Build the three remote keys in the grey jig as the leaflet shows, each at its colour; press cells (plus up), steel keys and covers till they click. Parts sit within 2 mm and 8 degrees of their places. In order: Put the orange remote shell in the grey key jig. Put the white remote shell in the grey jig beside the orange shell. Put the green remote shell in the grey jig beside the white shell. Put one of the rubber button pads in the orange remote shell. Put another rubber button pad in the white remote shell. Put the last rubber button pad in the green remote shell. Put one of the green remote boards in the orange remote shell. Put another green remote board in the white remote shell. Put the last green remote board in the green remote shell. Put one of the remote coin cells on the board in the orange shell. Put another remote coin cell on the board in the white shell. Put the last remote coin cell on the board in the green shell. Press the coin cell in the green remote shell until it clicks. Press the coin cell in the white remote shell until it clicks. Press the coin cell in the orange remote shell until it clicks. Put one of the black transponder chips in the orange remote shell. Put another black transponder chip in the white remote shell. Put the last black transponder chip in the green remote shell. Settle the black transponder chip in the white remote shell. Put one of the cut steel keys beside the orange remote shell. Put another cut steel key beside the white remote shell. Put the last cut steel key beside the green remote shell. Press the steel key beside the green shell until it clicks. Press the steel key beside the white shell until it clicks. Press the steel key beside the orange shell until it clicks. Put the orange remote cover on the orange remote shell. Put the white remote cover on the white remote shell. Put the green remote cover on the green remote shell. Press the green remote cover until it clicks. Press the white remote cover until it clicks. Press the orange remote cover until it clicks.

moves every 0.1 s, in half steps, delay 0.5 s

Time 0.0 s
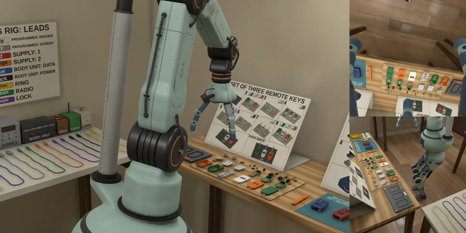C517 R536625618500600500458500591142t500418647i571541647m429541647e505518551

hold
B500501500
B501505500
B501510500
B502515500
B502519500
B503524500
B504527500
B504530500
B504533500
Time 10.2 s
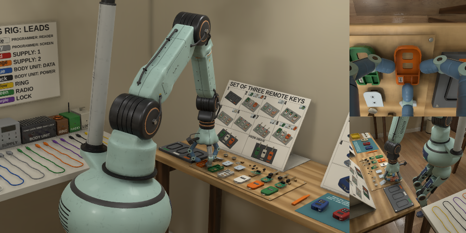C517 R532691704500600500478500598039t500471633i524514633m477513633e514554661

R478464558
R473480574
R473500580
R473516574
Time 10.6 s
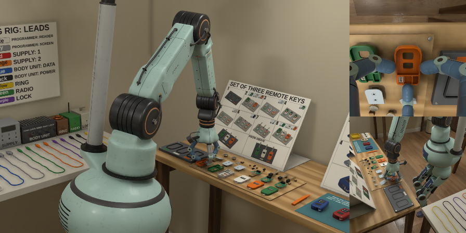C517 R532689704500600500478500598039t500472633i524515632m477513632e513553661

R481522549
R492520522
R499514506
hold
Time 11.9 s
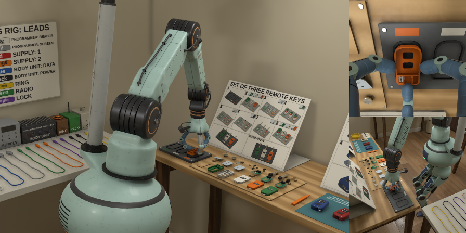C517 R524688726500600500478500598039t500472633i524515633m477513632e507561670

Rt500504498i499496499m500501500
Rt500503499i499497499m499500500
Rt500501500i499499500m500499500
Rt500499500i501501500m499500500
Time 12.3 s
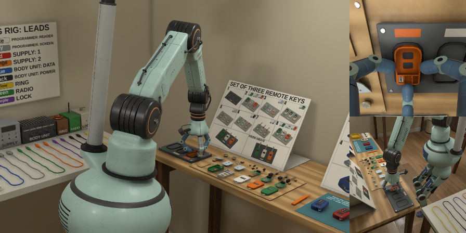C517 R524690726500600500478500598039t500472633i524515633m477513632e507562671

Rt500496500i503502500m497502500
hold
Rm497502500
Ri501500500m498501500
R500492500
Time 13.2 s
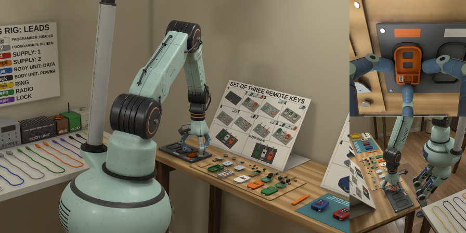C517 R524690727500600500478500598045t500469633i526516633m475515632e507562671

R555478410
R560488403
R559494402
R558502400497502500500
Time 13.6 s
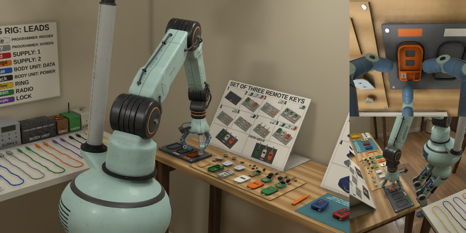C517 R525687725500600500478500598047t500468633i527516633m473515632e507559669

R557506403
R552512415
R542518431
R525520458
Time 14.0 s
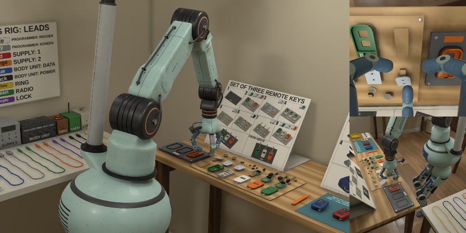C517 R536682707500600501478499598047t500468633i527516633m473515632e513550658

R510518484
R502510496
hold
hold
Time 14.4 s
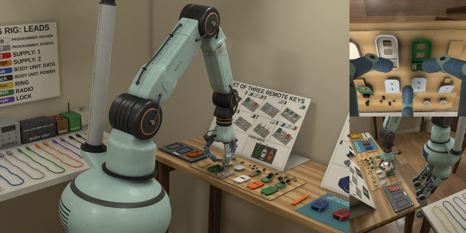C517 R548683686500600500479500598047t500468633i527516633m473515632e520547648

R500508500500502500500
R498516501
R500518503
R500516500
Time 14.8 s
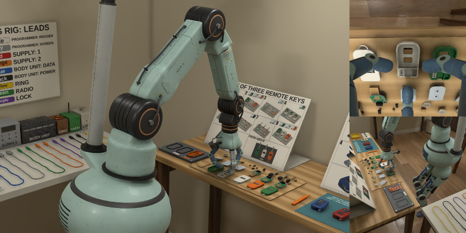C517 R551686680500600500479500598047t500468633i527516633m473515632e523548647

R500512500
R500506500
R500502500
hold
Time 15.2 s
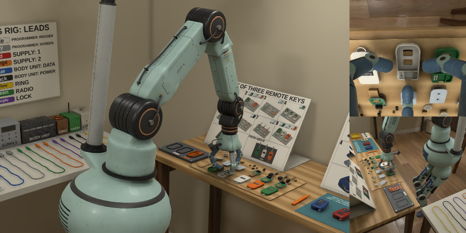C517 R551688680500600500480500598047t500468633i527516633m473515632e524549647

hold
Rt500504500i496497500m504498500
hold
Ri496497500m504498500
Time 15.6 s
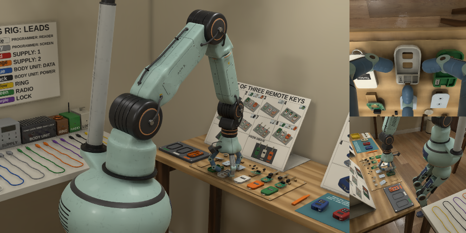C517 R551691680500600500480500598047t500468633i527516633m473515632e525551649

Rt500506500i496497500m504498500
Rt500503499i497498498m502499499
Rt500503498
R500498500
R500490500
R492478512
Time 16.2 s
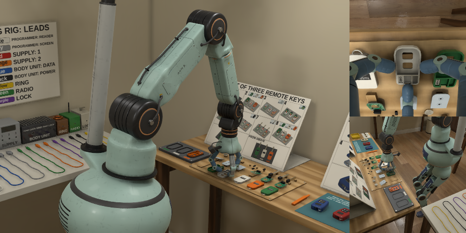C517 R551691680500600500480500598040t500471633i524514633m477514632e525551649

R477470535
R462470560
R444476583
R436486595500498500500
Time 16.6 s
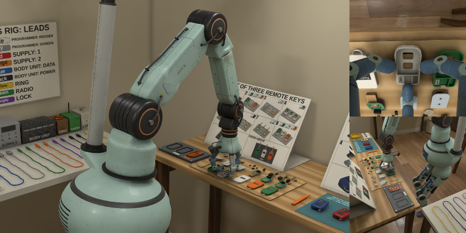C517 R551690680500600500480500598039t500472633i524514633m477514632e525551648

R433492600
R433496600
R434500599i496497498m503499499
R434504599t500503499i496496498
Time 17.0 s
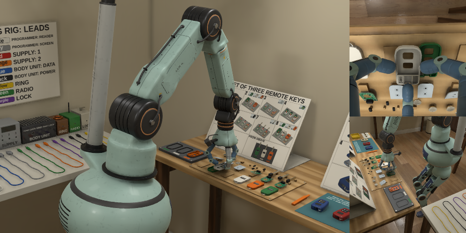C517 R546685688500600500480500598039t500472633i524515633m477514632e520548650

R433508600501498502500
R438512591
R448516575i497497498m501499499
R464518553
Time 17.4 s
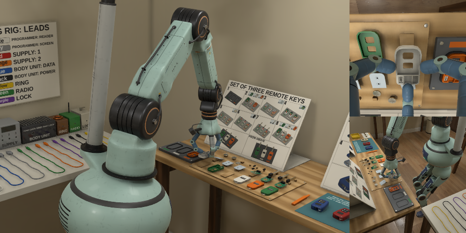C517 R532682709501600499479501598039t500472633i524515633m477514632e511551660

R482518528
R495514509
hold
hold
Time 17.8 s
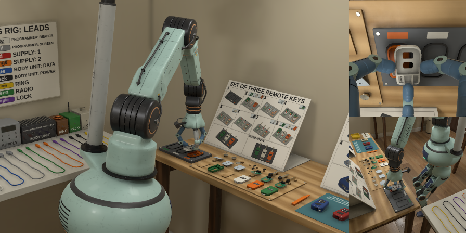C517 R520684728500600499478501598039t500472633i524514633m477514632e503560671

hold
R500504497
R500508497
R502510499
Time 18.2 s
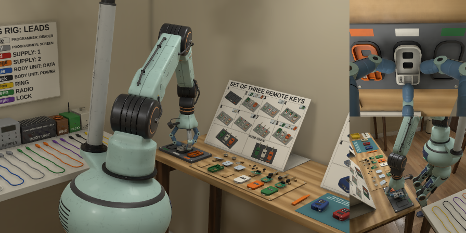C517 R513687738500600499478501598039t500472633i524514633m477514632e500566676

R501510502
hold
R500504500
hold
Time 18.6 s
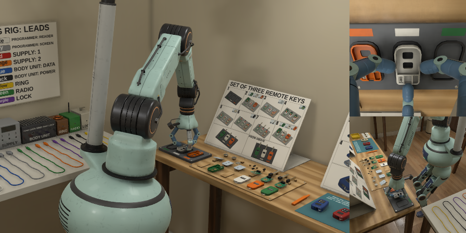C517 R513688738500600500478500598039t500472633i524514633m477514632e500566676

Ri497496498m502499499
hold
hold
R500502503
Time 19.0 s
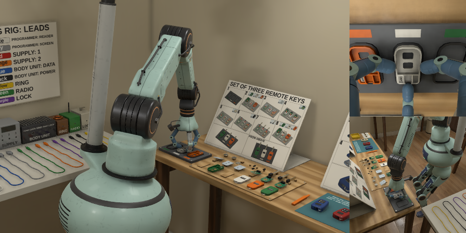C517 R514690738500600500478500598039t500472633i524515632m477514632e501567676

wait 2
Ri497496499m501499500
hold
R499500498
hold
R500500500
hold
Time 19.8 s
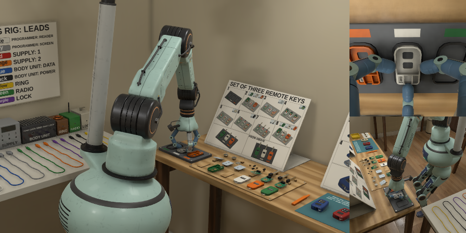C517 R514690738500600499478501598039t500472633i524514632m478514632e501567676

Rt500502499i498497499
Rt500501500i499499500m501500500
Rt500499500i501501500m499501500
Rt500497500i503502500m497502500
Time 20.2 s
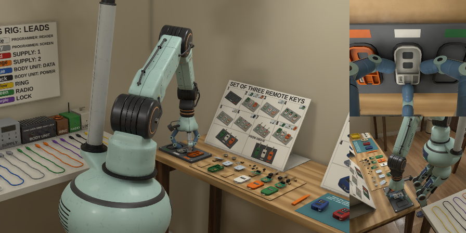C517 R513690738500600500478500598039t500472633i524514633m477513632e501567676

Rt500496500i504502500m496502500
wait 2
Rt500500499m498501500
R500498500
R500492500
R502484496
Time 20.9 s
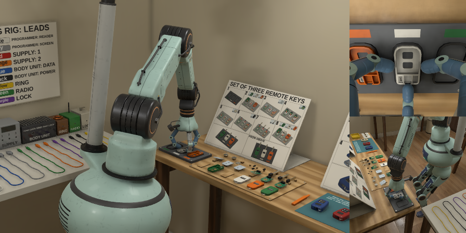C517 R513690738500600500478500598042t500470633i525515633m476514632e501567676

R515474477
R530466454
R545468429
R556478411500500500500
R561488405
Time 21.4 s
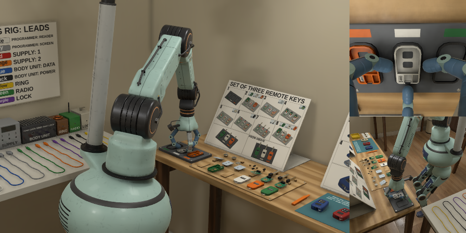C517 R514689738500600500478500598048t500468632i528516633m473516632e500567676

R563496401
R562502402
R561506405
R553512417
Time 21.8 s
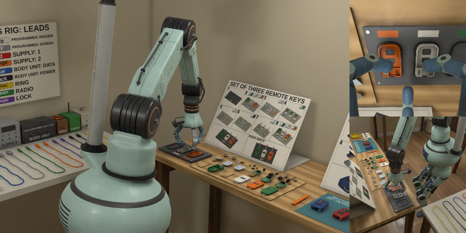C517 R519683728500600500478500598048t500468632i528516633m472516632e504558669

R542518431
R525520458
R510518484
R503510497
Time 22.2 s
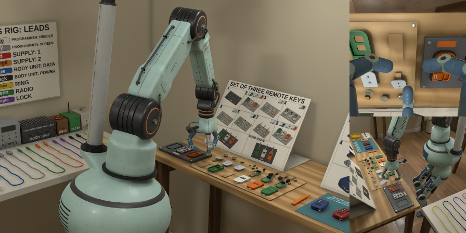C517 R531682710500600501478499598048t500468632i528516633m472516632e511550658

hold
hold
hold
R501508502
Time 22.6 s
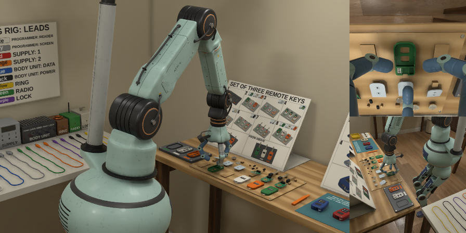C517 R542685692500600500478499598048t500468632i528516633m472516632e518549652

R503516503500498500500
R503518503
R500516500
R500512500
R500508500
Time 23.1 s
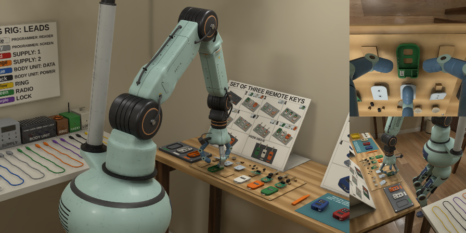C517 R542686692500600500478500598048t500468632i528516633m472516632e518549653

hold
hold
hold
Rt500504500i496497499m504497500
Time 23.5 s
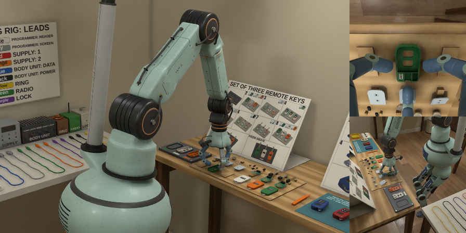C517 R542689692500600500477500597048t500468632i528516633m472516632e520552655

hold
Ri495497499
Rt500506500i496498500m504498500
Rt500502500i499500500m501500500
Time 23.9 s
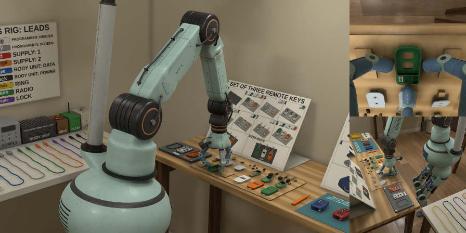C517 R542691692500600500477500597048t500468632i528516633m473516632e520553655

Rt500504499i497497499m503499499
R498496501t500503498i497497498
R498490501t500502498i498497498m502498498
R492480512
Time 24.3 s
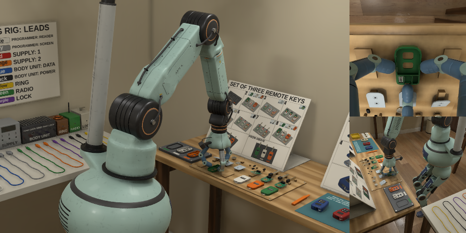C517 R542691692500600500477500597040t500472632i524514632m476514632e520553655

R477470532m501498499
R458468559m501499500
R441476583
R431486596
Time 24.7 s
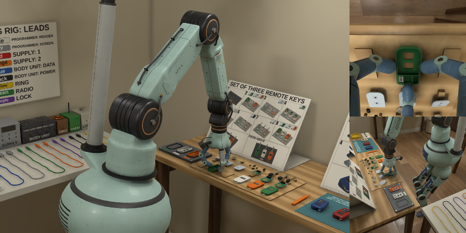C517 R542691692500600500477500597039t500473633i524515633m477514633e520552655

R430492600
R430496600
R430500597
R430504597
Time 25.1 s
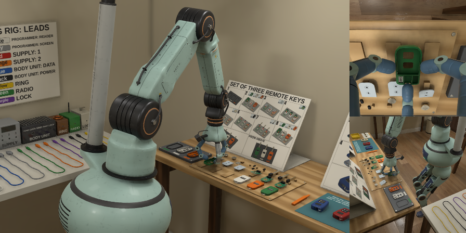C517 R537685699500600500477500597039t500472632i524515633m477513632e515550656

R430508597
R435514591t500503499i497496498m502499499
R445518577
R463518552
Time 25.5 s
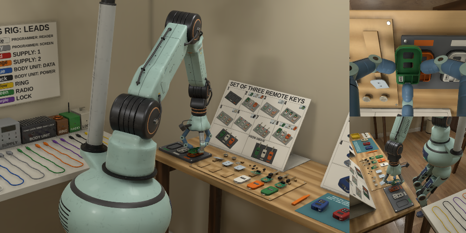C517 R523683721500600499477501597039t500472632i524515633m477513632e506555666

R482518525i496496498
R495512509i497497498m502500499
R500506503m501500499
hold
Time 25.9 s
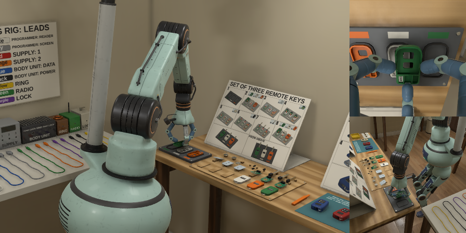C517 R508684742500600499477501597039t500472632i524515633m477513632e497565677

hold
hold
R502502499
R503506500
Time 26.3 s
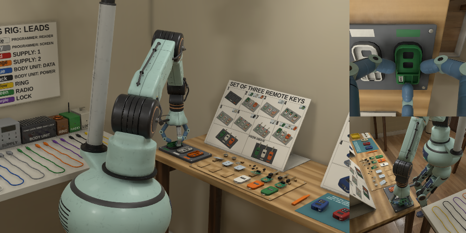C517 R503688749500600499477501597039t500472633i525514633m477513632e494572681

R503510500500498500500
R500510500
R500506500
hold
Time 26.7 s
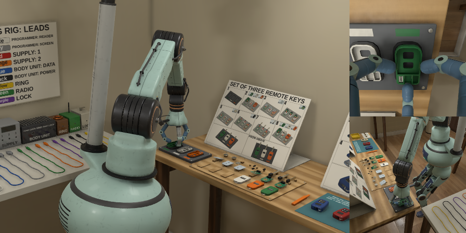C517 R503688749500600500477500597039t500472633i525515633m477513632e494572681

hold
Rt500501499i499498499
Rt500499500i499500500m501500500
Rt500498500i502501500m498501500
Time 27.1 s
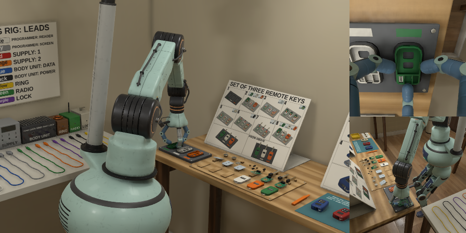C517 R503690749500600500476500597039t500472633i525515633m477513632e494573681

Rt500496500i503502500m497502500
Rm496502500
hold
Rm498501501
hold
R500496500i500499500
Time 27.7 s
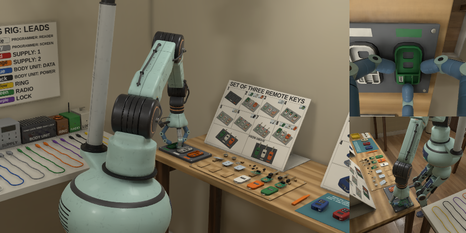C517 R503690749500600500476500597039t500472633i525515633m477513632e494573681

R500488500
R511478491498508501500
R531468477495522504500
R558466460491534508500
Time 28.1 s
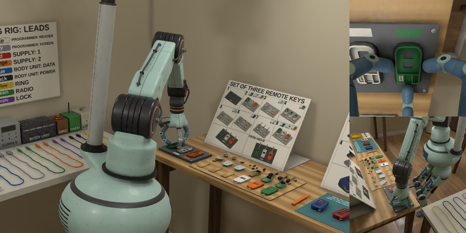C517 R503690749500600500476500597047t500468632i528516633m474515632e494573681

R580474446486542509500
R591484437484550508500
R594494435481554505500
R594498435478554505500
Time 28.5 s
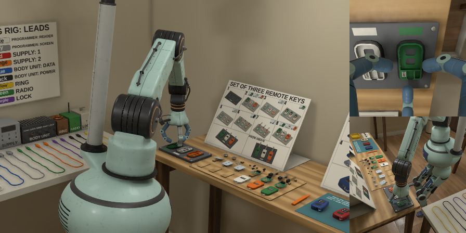C517 R505687748499600499481501598047t500468632i528516633m473515633e494572680

R594504435478552505500
R587510438478550502500
R574518449480546501500
R553520464484536500500
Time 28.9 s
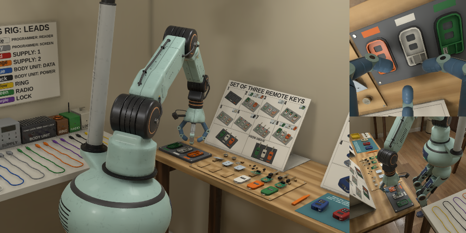C517 R522682735492599491514510598047t500468632i528516633m473515633e504567675

R526520481489522499500
R509514492493512498500
R502508499
hold
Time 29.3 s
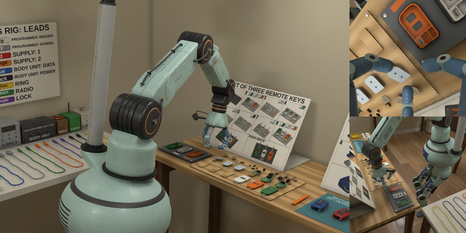C517 R539682723484597481546524585047t500468632i528515633m473515633e517571671

hold
R499504498t500504500i496498500m503498500
R499508498
R499510498
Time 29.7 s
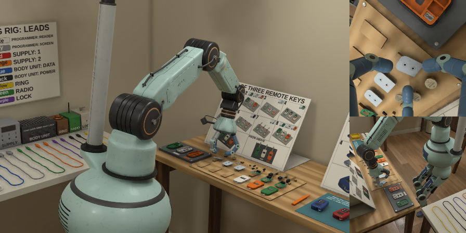C517 R546686717480595476562531572047t500468632i528515633m473515633e522577670

R497510497t500502500i499500500
R497512497i499500500
R497512497
R497510497
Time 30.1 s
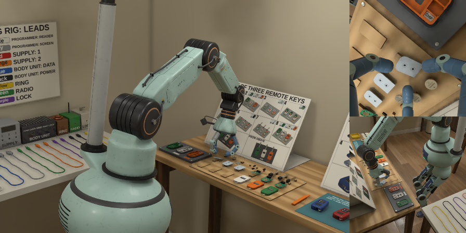C517 R546687717480595476562531572044t500470633i526515633m474515633e522578670

R499506498
R500504500
hold
hold
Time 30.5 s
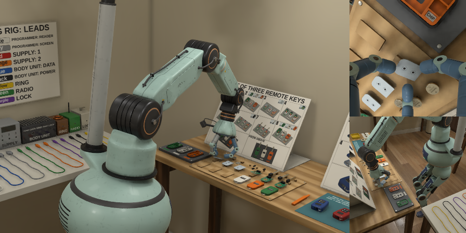C517 R545689717480595476562531572039t500473633i524514633m476514632e522578671

hold
Rt500505500i496497500m504498500
hold
Ri496497500m504498500
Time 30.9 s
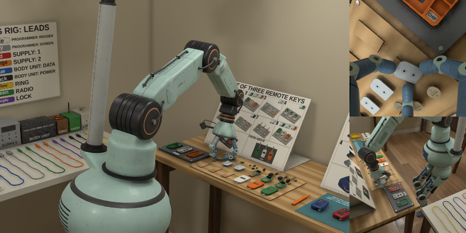C517 R545691716480595476562531572039t500473633i523514633m476514632e522579671

Rt500499500i499500500m501500500
Rt500499499i498500499
R500500500t500500499i498499498m501499499
R500496500i498499499
R500488500t500501500
R487476503503502497500
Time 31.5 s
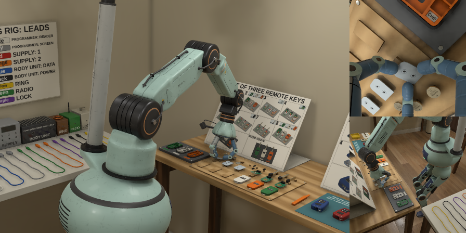C517 R545691716480595476562531572032t500476633i521512633m479512632e522579671

R465462508508504494500t500503501i499499501m502499501
R438462513511506488500t500501500i499499500m501500500
R413476518516508484500m501500500
R406496521517508483500t500501500i499499500m501500500
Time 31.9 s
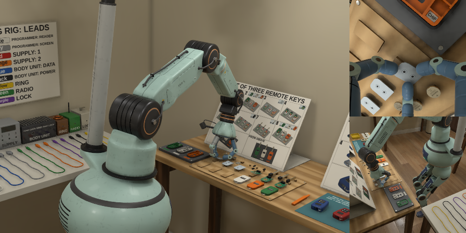C517 R545690716480595476562531572030t500476632i519511632m480511632e522579671

R414514519518508485500t500501500m501499500
R445516512512506490500i499500500
Rt500501500i498500500m501499500
Ri500501500m500500501
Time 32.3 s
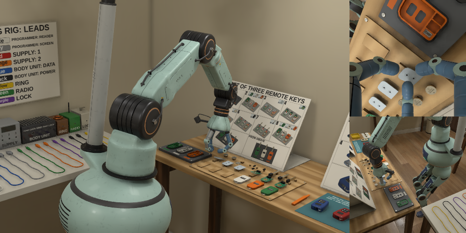C517 R538684718484597482565524572027t500478633i518510632m482511632e517569669

R503500500501500502500
hold
hold
R519496497497502503500t500493500i507504500m493504500
